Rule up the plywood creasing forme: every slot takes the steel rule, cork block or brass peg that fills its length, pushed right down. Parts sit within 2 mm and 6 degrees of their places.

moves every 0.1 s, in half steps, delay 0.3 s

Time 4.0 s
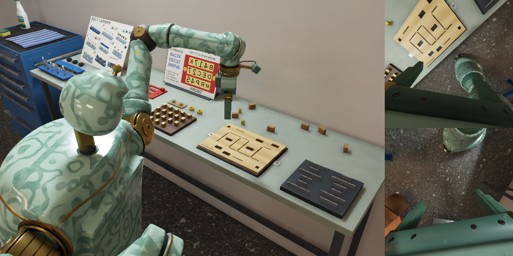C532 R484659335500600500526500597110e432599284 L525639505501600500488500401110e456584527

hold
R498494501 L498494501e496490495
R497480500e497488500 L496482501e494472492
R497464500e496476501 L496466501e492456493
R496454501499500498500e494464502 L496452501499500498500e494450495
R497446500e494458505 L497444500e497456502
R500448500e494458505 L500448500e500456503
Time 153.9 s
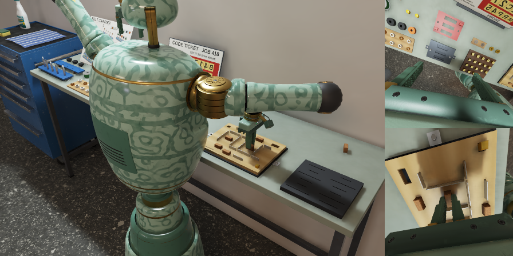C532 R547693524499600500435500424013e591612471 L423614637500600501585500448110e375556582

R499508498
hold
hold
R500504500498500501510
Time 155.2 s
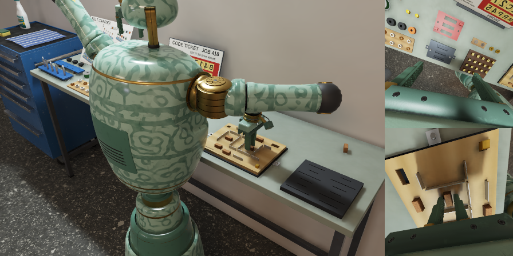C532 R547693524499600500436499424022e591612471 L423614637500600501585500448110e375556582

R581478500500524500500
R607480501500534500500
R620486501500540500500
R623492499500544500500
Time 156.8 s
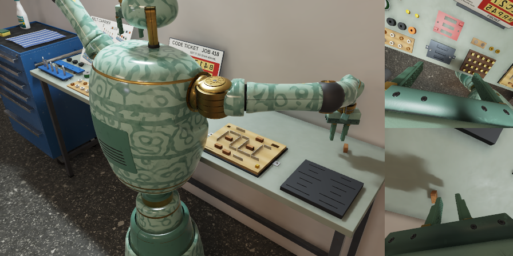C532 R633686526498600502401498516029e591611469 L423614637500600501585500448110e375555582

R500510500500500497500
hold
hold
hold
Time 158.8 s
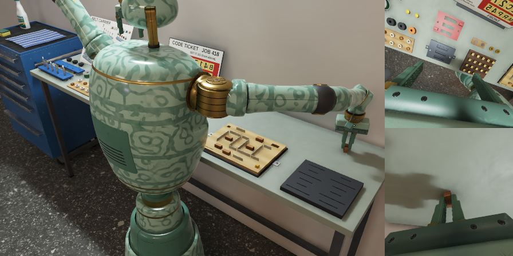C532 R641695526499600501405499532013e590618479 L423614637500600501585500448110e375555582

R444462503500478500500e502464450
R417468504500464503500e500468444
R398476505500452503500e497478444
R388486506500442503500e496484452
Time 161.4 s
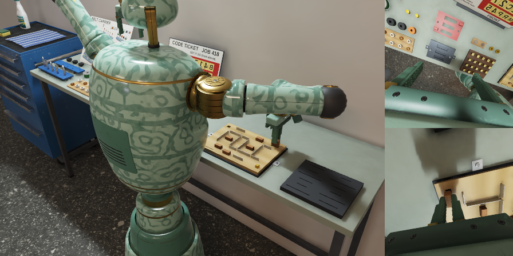C532 R573691529498600501435499424013e590611462 L423614637500600501585500448110e375555582

R500512500
R500512500
R499510498e501496504
Re499498506
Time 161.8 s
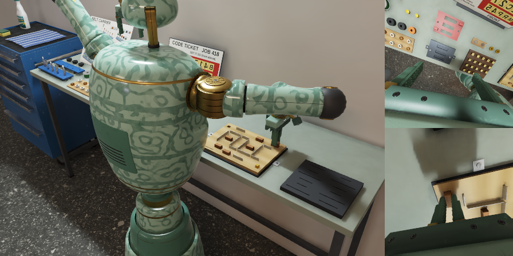C532 R573693529498600500435499424013e590613463 L423614637500600501585500448110e375555582

hold
R500504500500500500500
hold
R500504500500500500510
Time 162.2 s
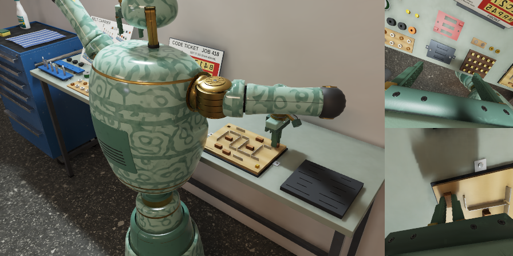C532 R573694529499600500435500424013e590612463 L423614637500600501585500448110e375555582

R500502500500500500509
R499496498
R499494498
hold
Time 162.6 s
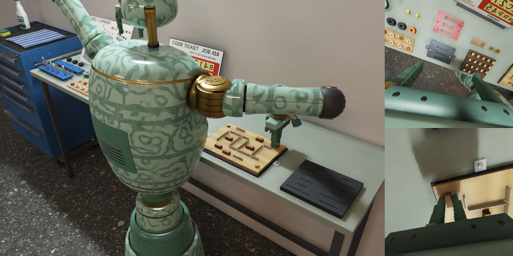C532 R573695529499600500435499424023e590612463 L423614637500600501585500448110e375555583

R500496500
R500492500
R500486500
R496480505
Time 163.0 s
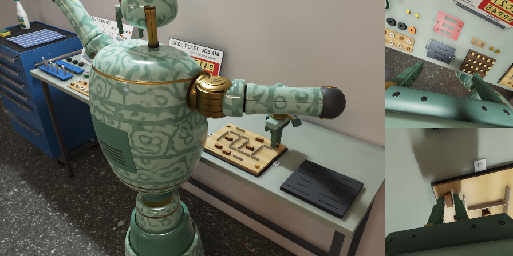C532 R573694529499600500435500424022e590612463 L423614637500600501585500448110e375555582

R491476525500496500500
R484474548500492500505
R472476578500484500500
R461480601500478500500
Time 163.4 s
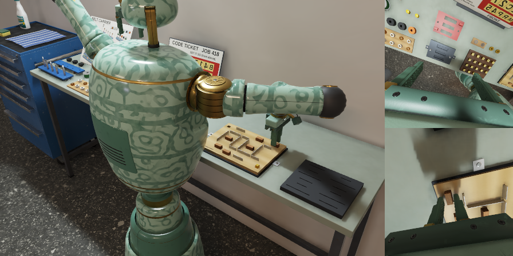C532 R573691529499600500435500424022e590611463 L423614637500600501585500448110e375555582

R457486611500472500500
R457490614502470499500
R455494618503470500500e462502615
R455498618503470500500
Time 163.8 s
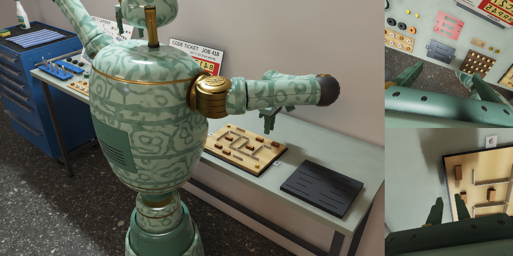C532 R566686548499600500446499416027e589609486 L423614637500600501585500448110e375555582

R455500618502470499500
R455502615502470499500
R457504611503470500500
R461508603503472500500
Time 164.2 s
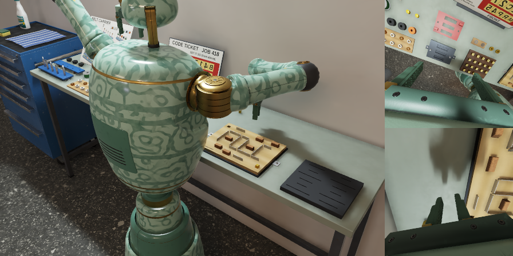C532 R556685574498600500467499405027e579611511 L423614637500600501585500448110e375555582

R471512580502480499500
R482516552502486499500
R492518526
R499518508
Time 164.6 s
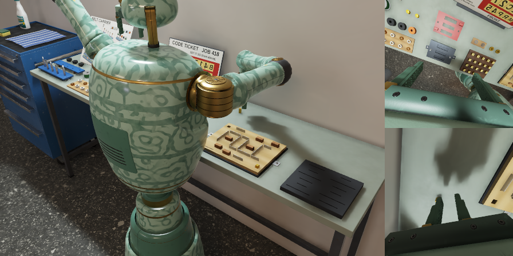C532 R546686598498600500488499401027e562617530 L423614637500600501585500448110e375555582

hold
R502504499502500499500
R502500499
hold
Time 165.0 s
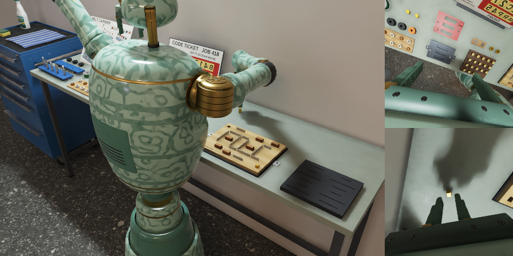C532 R545690603498600500493500400027e557620533 L423614637500600501585500448110e375555582

hold
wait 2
R500500497
hold
hold
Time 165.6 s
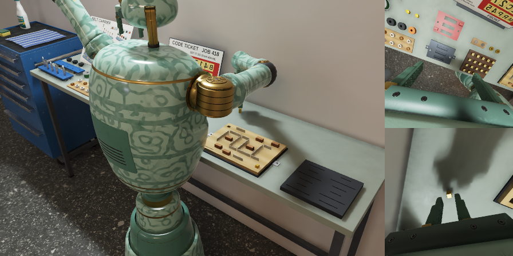C532 R545690603498600500493500400027e558620533 L423614637500600501585500448110e375555582

hold
R502512499500492500500
R502524499500486500500
R500524497500490500500
R499516498
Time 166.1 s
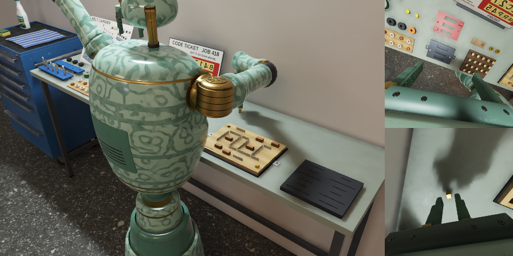C532 R545690603498600500493500400027e558620532 L423614637500600501585500448110e375555582

R500510500
R500504500500500500473
hold
hold
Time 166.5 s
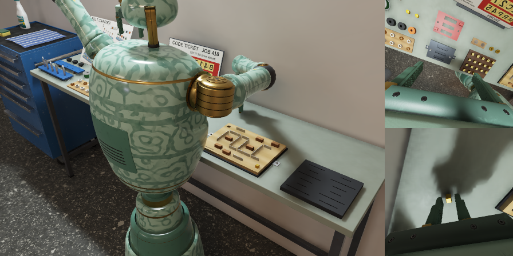C532 R545695603498600500500500400027e557624533 L423614637500600501585500448110e375555582

hold
R499496498
R499482498
R500468497
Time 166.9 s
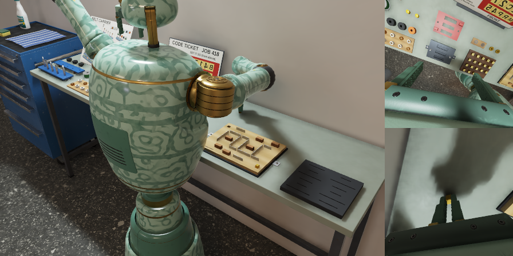C532 R545696603498600500500500400011e557624533 L423614637500600501585500448110e375555582

R496460488500502500500
R490458475500508500500e532462483
R479462450500522500500e545454470
R468468426500536500500
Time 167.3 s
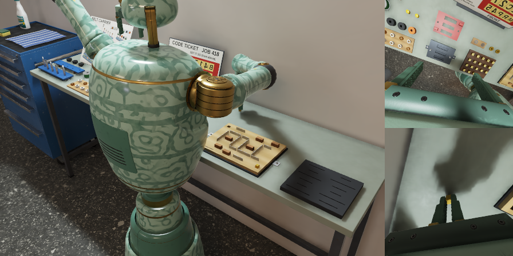C532 R545692603499600500500500400011e558622532 L423614637500600501585500448110e375555582

R462476408498546501500
R459486401497554502500
R459500405497556502500
R463508410497554502500
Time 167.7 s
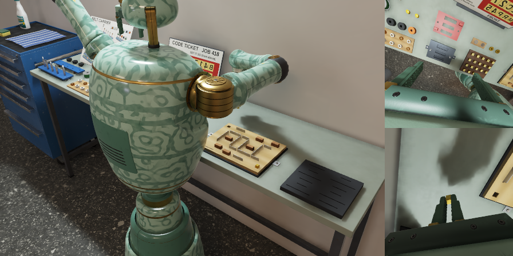C532 R540684590500600502479502402011e570610523 L423614637500600501585500448110e375555582

R471516429498540501500
R481520452498528501500
R489522476498516501500
R495522491
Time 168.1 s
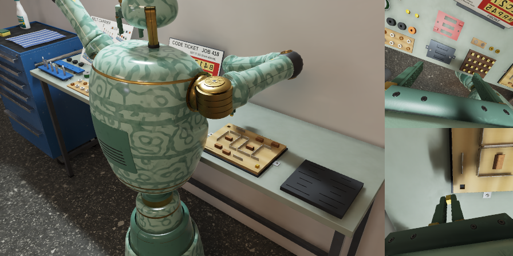C532 R532684570499600501443500418011e576605516 L423614637500600501585500448110e375555582

R498514497
hold
hold
hold
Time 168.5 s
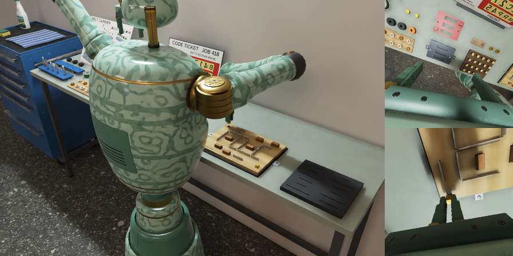C532 R530689565499600500435499424011e576607515 L423614637500600501585500448110e375555582

R502502499
R502506499
R502508499
R500508497
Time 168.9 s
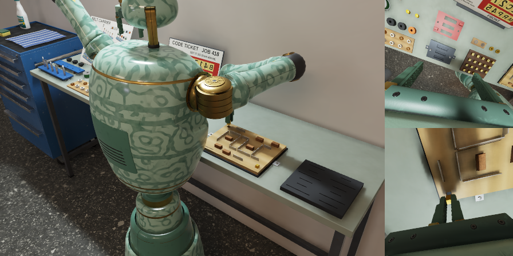C532 R530689565499600500435499424011e576607515 L423614637500600501585500448110e375555582

R500508497
R500508500
R500508500
R499508498
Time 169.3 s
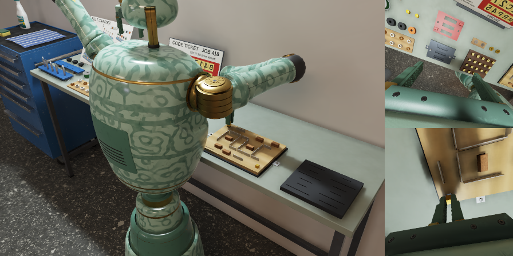C532 R530691565499600500435499424011e576608515 L423614637500600501585500448110e375555582

R499508498
R500510500
R500508500
R499508498
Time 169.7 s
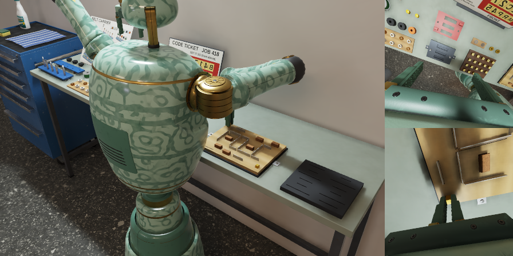C532 R530693565499600500435499424011e576610515 L423614637500600501585500448110e375555582

R499506498
hold
hold
R500502500498500501510
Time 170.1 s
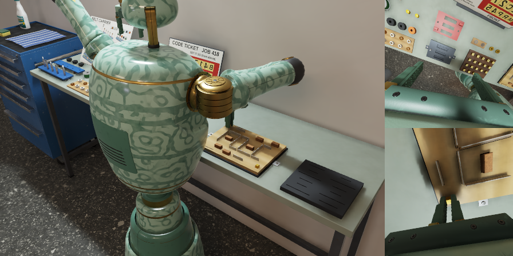C532 R530694565499600500435499424011e576611516 L423614637500600501585500448110e375555582

R500500500500500500509
R500498500
R500494497500500500500
R500494497
R500486500
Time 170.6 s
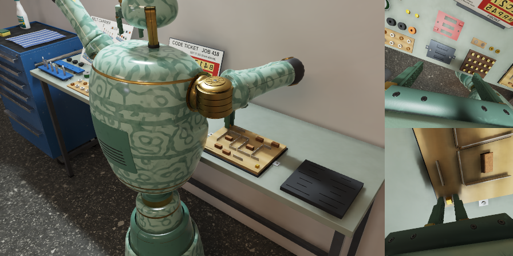C532 R530695565499600500435499424020e576611516 L423614637500600501585500448110e375556582

R500452500
R501412494
R508388478
R517382459500500500540
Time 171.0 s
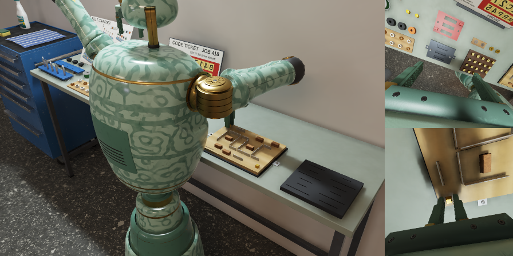C532 R530693565499600500435499424020e576610515 L423614637500600501585500448110e375555582

R527392434500500500540
R537410413498500501540
R543434401497500500524
R545458397
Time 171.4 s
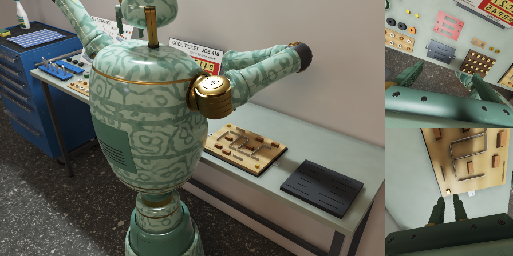C532 R532671560499600501435500424024e579594508 L423614637500600501585500448110e375555582

R543478396
R542492397
R539500409
R531500426
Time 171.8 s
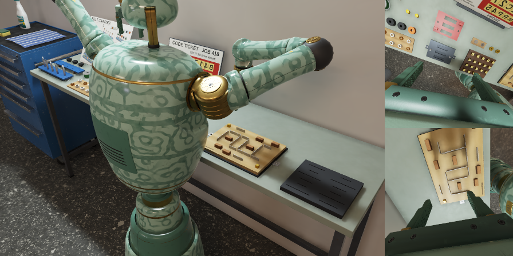C532 R541656540499600501435500424080e586585484 L423614637500600501585500448110e375556582

R519500453
R510500477
R505500491499500498500
hold
